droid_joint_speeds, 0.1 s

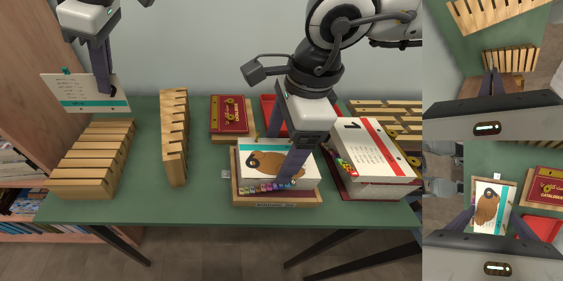R joints 117 37 -109 115 -71 80 -17, 391 -136 86, 0 0 -100, 100 -2 0, 103. L joints 118 29 -108 81 104 -102 -42, 512 227 170, 0 26 -97, -100 -1 -1, 5. Torso joints 256. Base. Head 0 50. Camera 147 0 421, 64 0 -77, 0 -100 0

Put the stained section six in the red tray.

[0.02, -0.02, 0.02, 0.02, 0.02, 0.01, 0.04, 0.20, 0.00, 0.00, 0.00, 0.00, 0.00, 0.00, 0.00, 0.96, 0.000, 0.000, 0.000, 0.00, 0.00, 0.00]
